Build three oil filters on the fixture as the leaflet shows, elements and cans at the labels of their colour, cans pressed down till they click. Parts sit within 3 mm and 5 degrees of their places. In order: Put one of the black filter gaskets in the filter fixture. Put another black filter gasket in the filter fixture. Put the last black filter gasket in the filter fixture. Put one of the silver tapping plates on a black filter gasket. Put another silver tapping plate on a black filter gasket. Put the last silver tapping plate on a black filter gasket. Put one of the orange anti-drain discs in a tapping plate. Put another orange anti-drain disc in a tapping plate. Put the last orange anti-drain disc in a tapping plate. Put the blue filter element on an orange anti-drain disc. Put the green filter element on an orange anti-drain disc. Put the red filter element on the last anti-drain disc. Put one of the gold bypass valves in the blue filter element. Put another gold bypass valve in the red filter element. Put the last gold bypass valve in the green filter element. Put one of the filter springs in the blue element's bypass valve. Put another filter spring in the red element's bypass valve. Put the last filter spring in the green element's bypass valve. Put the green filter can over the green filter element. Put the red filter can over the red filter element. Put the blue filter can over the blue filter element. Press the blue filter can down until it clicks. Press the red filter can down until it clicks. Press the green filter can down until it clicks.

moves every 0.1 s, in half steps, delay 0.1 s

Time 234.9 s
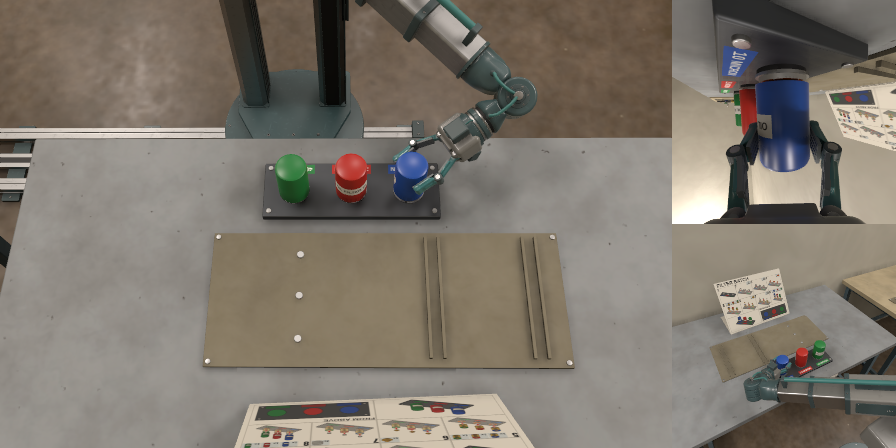C565 R532772401418534454549500413057e560745443

hold
hold
R500500500
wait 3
R500500500500500500517
hold
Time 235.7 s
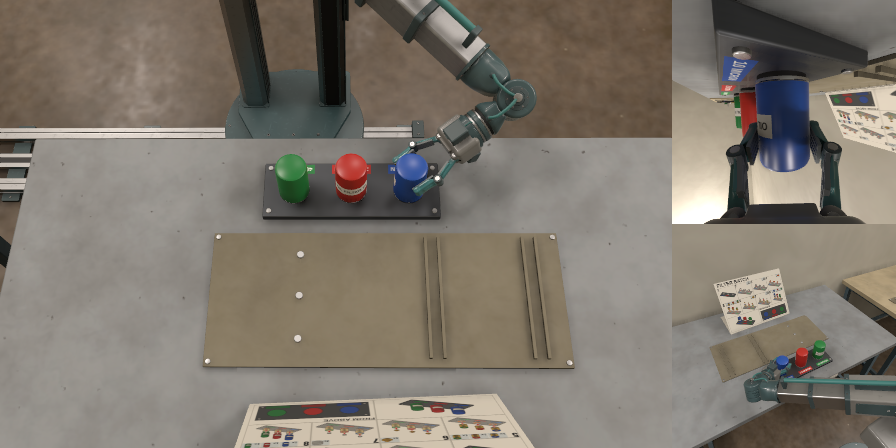C565 R532773401418534454549500413057e560746443

hold
hold
hold
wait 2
R507492504
R514480509
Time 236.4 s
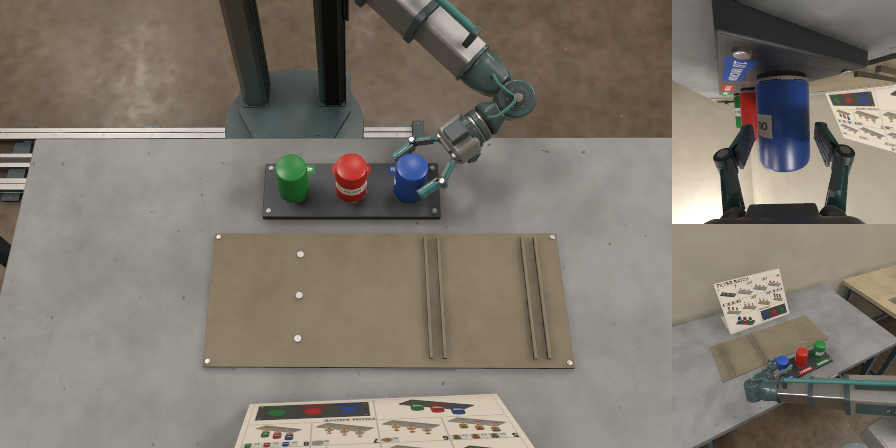C565 R532773401418534454549500413074e560746443

R529454517
R542432524500500498460
R538430521507500485460
R525446516520500468460
R505466503527500453460
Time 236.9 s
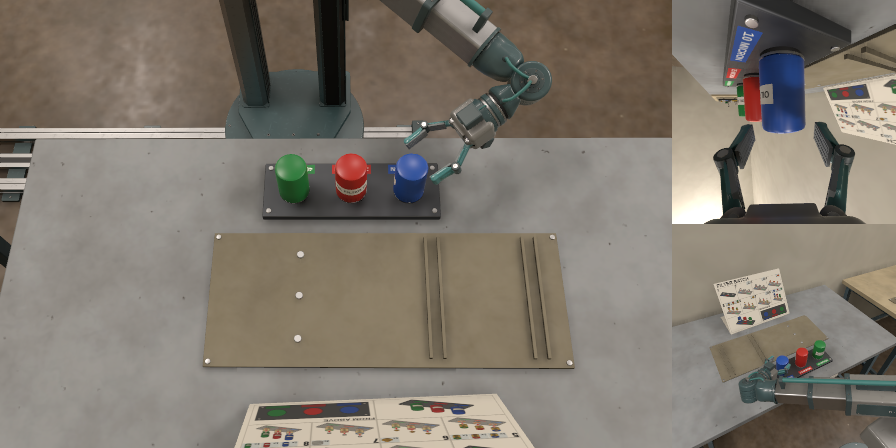C565 R538763404419536454549500413072e565737446

R495480497533500444460
R487490493534500442466
R484496490534500440500
R482500490534500440500
R480500489534500440500
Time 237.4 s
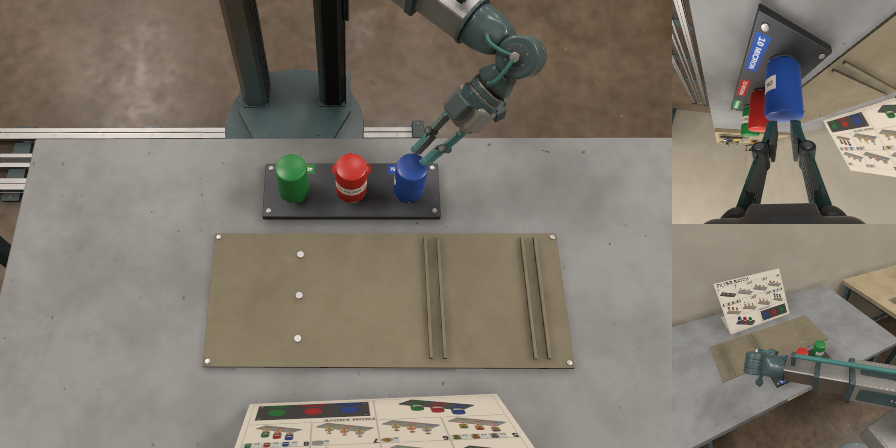C565 R537759404440573467549501413016e553716440

R482500490532500440500
R482498490532500440500
R484502490531500443500
R488504491528500447500
R493510494524500458500
